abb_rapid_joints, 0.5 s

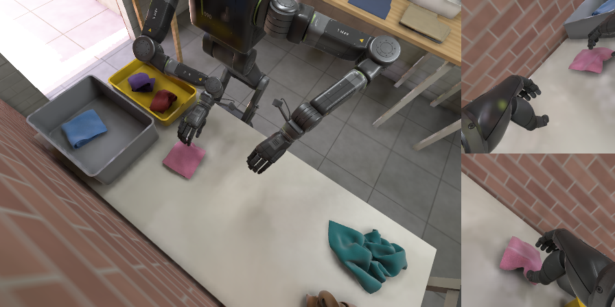R joints 54 -3 -100 94 -12 -94 96, 409 150 81, 47 5 -88, 88 9 47, 57, tips 15 11 124, 21 83 125, 4 83 126, -13 83 122, -28 86 109. L joints 94 105 -110 121 80 -28 1, 364 423 172, 19 -6 -98, -94 29 -20, 50, tips 15 -15 124, 21 -79 125, 4 -80 126, -13 -79 121, -27 -82 109. Torso joints 350. Base. Camera 706 493 892, -38 -20 -90, -60 80 7
T_ROB_R: MoveAbsJ [54.1,-3.3,-99.8,94.0,-11.6,-93.8,95.7], vmax, fine, tool0;
T_ROB_R: g_MoveTo 57.4;
T_ROB_R: Set_thumb [15.0,10.7,124.5];
T_ROB_R: Set_index [21.5,83.0,125.3];
T_ROB_R: Set_middle [3.7,83.2,125.5];
T_ROB_R: Set_ring [-12.7,83.4,121.6];
T_ROB_R: Set_little [-27.5,85.8,109.4];
T_ROB_L: MoveAbsJ [94.1,104.6,-110.4,120.7,79.8,-27.5,0.8], vmax, fine, tool0;
T_ROB_L: g_MoveTo 49.5;
T_ROB_L: Set_thumb [14.8,-14.9,124.4];
T_ROB_L: Set_index [21.3,-79.2,125.3];
T_ROB_L: Set_middle [4.2,-79.6,125.6];
T_ROB_L: Set_ring [-12.8,-79.5,121.5];
T_ROB_L: Set_little [-27.4,-81.8,109.4];
Set_torso [350.0];
Set_base [0.0,0.0,0.0];

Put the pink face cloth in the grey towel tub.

T_ROB_R: MoveAbsJ [45.7,-4.1,-95.9,87.1,-20.0,-87.7,92.7], vmax, fine, tool0;
T_ROB_R: g_MoveTo 57.9;
T_ROB_R: Set_thumb [15.1,10.4,124.5];
T_ROB_R: Set_index [21.4,82.5,125.3];
T_ROB_R: Set_middle [3.7,82.7,125.6];
T_ROB_R: Set_ring [-12.6,83.7,121.7];
T_ROB_L: MoveAbsJ [94.0,104.6,-110.5,120.6,79.9,-27.4,0.6], vmax, fine, tool0;
T_ROB_L: g_MoveTo 49.8;
T_ROB_L: Set_thumb [14.8,-15.0,124.4];
T_ROB_L: Set_index [21.3,-78.6,125.3];
T_ROB_L: Set_middle [4.2,-79.7,125.6];
T_ROB_L: Set_ring [-12.7,-78.9,121.5];
T_ROB_L: Set_little [-27.5,-81.1,109.4];
Set_torso [350.8];
Set_base [0.0,0.2,0.0];
